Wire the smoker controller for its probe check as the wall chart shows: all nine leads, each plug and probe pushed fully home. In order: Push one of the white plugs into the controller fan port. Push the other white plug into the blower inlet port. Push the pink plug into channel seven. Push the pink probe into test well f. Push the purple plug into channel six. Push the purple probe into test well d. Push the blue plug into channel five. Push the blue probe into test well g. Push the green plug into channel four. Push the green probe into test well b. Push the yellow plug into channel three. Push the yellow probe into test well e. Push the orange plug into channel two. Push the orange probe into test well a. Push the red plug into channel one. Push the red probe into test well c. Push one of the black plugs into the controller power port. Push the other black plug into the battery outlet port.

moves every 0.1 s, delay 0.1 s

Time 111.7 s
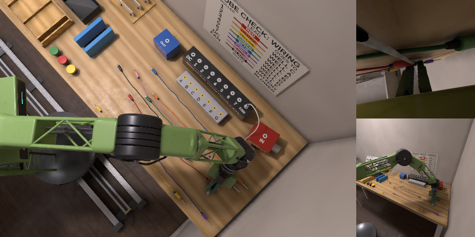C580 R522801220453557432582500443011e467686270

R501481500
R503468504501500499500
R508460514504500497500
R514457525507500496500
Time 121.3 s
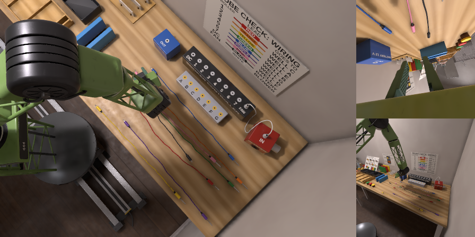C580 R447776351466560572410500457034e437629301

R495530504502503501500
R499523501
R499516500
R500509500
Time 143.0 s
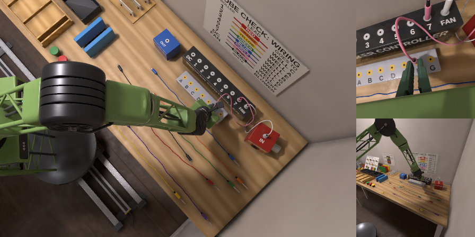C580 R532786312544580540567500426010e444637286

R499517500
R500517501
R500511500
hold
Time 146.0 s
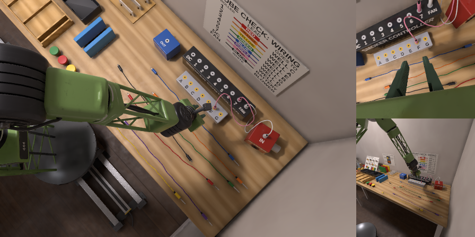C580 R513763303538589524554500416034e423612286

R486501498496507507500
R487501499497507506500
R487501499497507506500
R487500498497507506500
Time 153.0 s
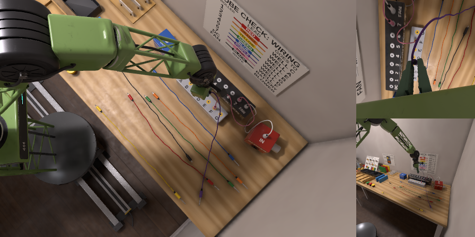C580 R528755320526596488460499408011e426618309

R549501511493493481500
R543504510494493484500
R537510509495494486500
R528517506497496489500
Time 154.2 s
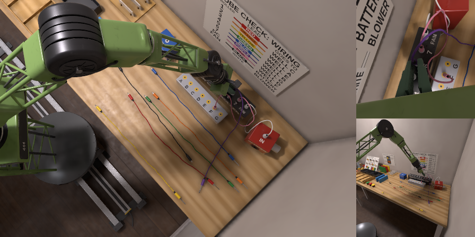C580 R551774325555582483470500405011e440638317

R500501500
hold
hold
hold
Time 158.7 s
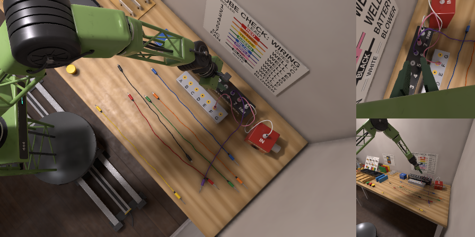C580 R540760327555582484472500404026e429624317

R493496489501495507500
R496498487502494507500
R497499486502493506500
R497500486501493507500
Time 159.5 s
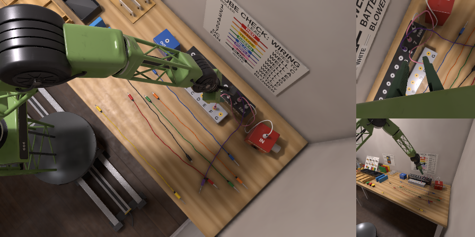C580 R536759315539592496491500400034e429621304

R495501478500490511500
R494501473500487514500
R492501467499484517500
R490500458497481521500
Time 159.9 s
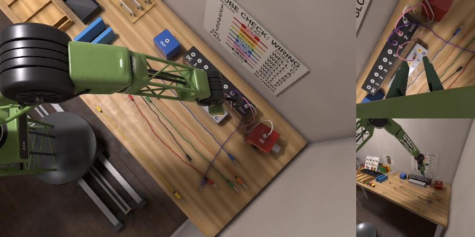C580 R533760304520598502510500400034e432623295

R488500451495477524500
R487501444492475526500
R486500441489474526500
R486500440486474526500
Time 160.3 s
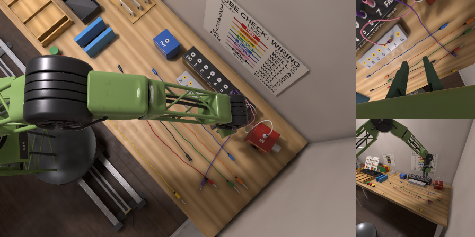C580 R527759281485599492545500411034e441633285

R487502439483474525500
R488507438480473523500
R488514439478473521500
R488524441476474518500
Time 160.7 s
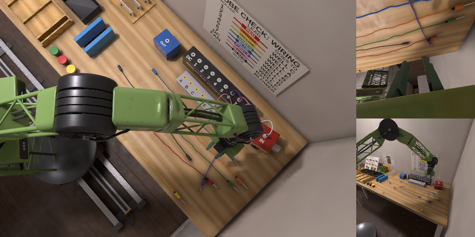C580 R522762255463583458576501435034e449645282

R490531445476475515500
R493536456480479511500
R496536468485484506500
R498534482491491503500
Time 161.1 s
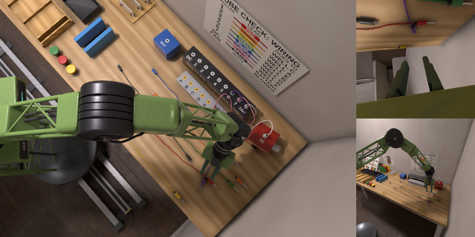C580 R518777235467561428591501460034e456657282

R499531493495496501500
R501524499
R500517500
R500509500
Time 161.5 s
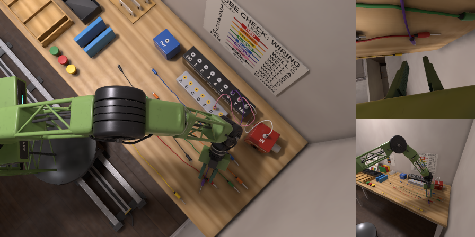C580 R518788234469557424593500463034e460665282

hold
hold
R500500500
hold
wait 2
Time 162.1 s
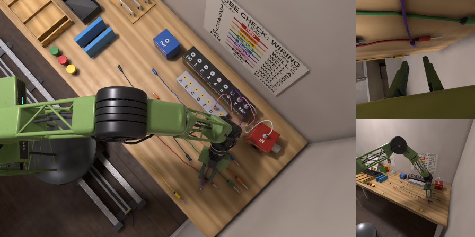C580 R518789234469557424593500463034e460666282

R500503499500500500488
R499506496
R498512492
R498518489
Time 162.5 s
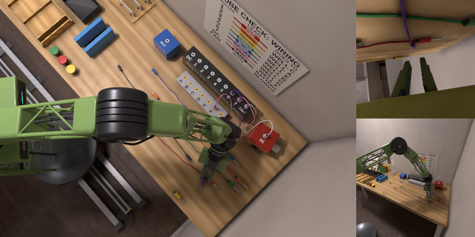C580 R517791232469557424593500463022e461668281

R498521491500501500500
R499519494
R499515498
R500511500
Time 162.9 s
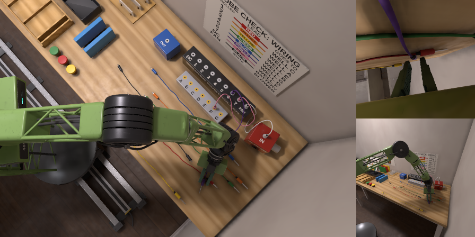C580 R517800229469557424592500462022e464674279

R500506500
R500505500500500500478
R500505500
R500506500
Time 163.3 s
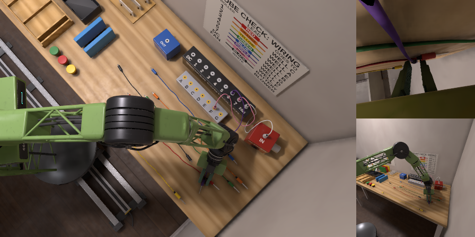C580 R517800229469557424592499461015e464675279

R499505500
hold
hold
hold
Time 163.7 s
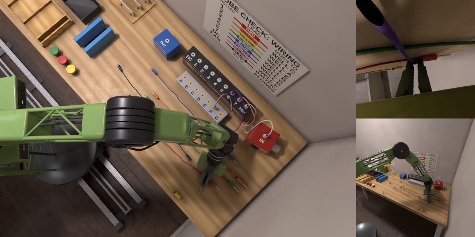C580 R516801229469557424592499462011e464675279

hold
R500500501
R500494501
R500481502501500500500
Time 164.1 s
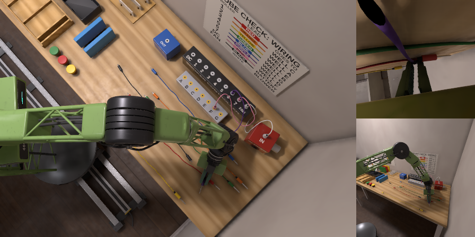C580 R516800229469557424592500462011e464674279

R501467504502500499500
R505458514505501498500
R510456526509503497500
R515455540513505494500
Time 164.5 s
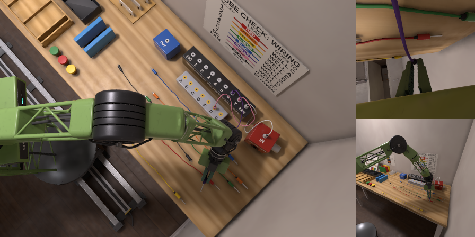C580 R519784235469563429592500460011e458661281

R519455550516505492500
R522459557518506492500
R523466559519506491500
R523479558520506490500
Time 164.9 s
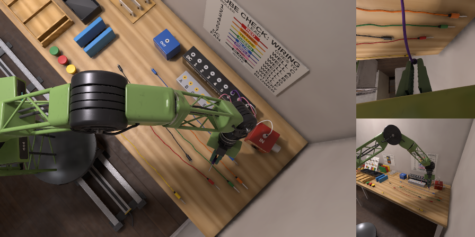C580 R528766258473582450588500453011e451647288

R523489559520506489500
R523498559519506489500
R521500558518506489500
R516500555518506488500
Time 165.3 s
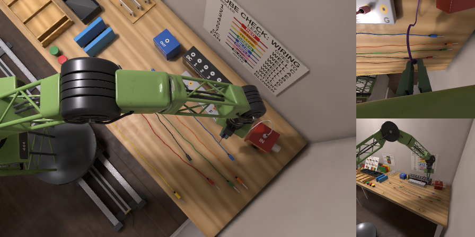C580 R537763283484596476584500445011e448644293

R511501553519506488500
R504501549519506487500
R497501545518506487500
R488500540518506486500
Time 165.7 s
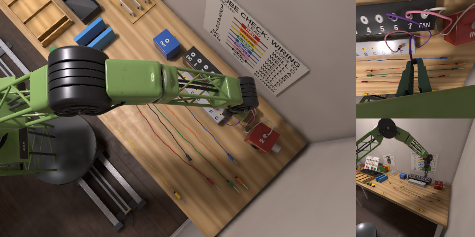C580 R540763305502600502578500438011e443636295

R480501535517506487500
R476500528515506488500
R476500523512505489500
R478501518510504491500
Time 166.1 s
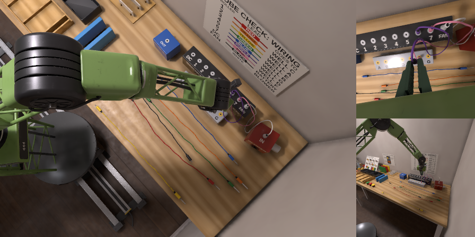C580 R531763318521595522573499432011e433624296

R481500514508503493500
R485500511507503494500
R486500511507502494500
R487502510506502495500
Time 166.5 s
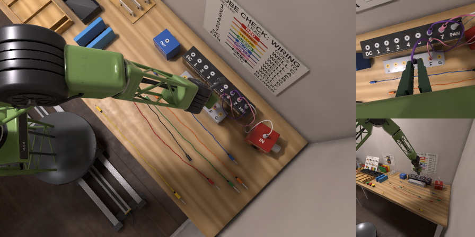C580 R524763324532589531570500429011e429619296

R488502509505502495500
R490506507504502496500
R494514504503501497500
R498523502
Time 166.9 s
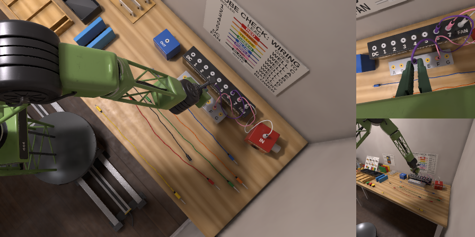C580 R519766327538585535568500427011e428619297

R499528501
R499526500
R500521500
R500514500
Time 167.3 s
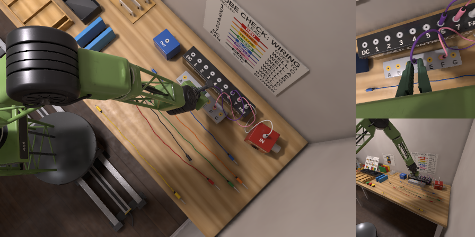C580 R519777327538585536568500427011e434625298

R500508500
R500504500
hold
hold
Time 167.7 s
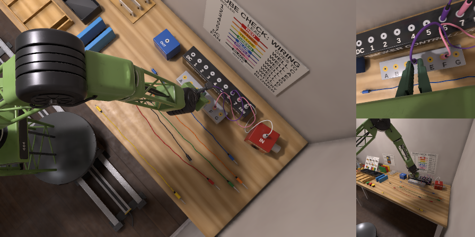C580 R519779327538585536568500427011e435627298

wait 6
R501500500
hold
R501501499
R501502499
R501504500
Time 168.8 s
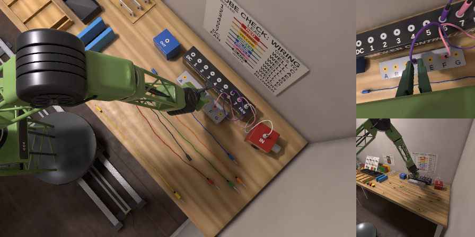C580 R520780327538585536568500427011e436627298

R500506500
R500508500
R500510500
R500513500
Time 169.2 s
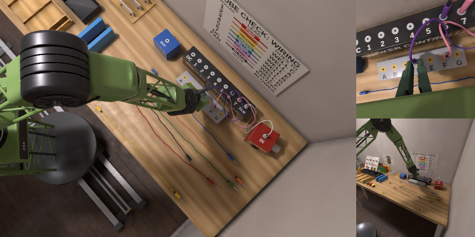C580 R520782327538585536568500427011e438629298

R500514500
R500514500
R501517500
R500518500
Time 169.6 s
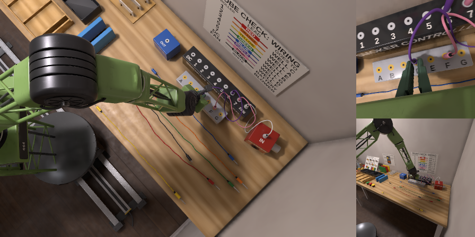C580 R520787327539585536568500427011e440633298

R500519500
R500514500
hold
hold
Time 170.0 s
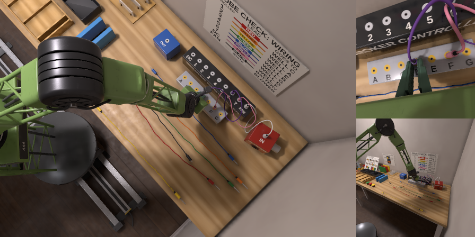C580 R520791327539584537568500427011e442635298

hold
hold
R501506500
R501503500
R501501500
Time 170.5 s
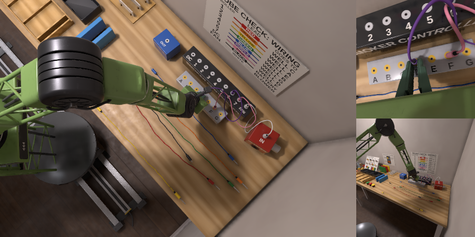C580 R520791327539585537568500427011e442635298

R501499500
hold
hold
R501498500500500499513
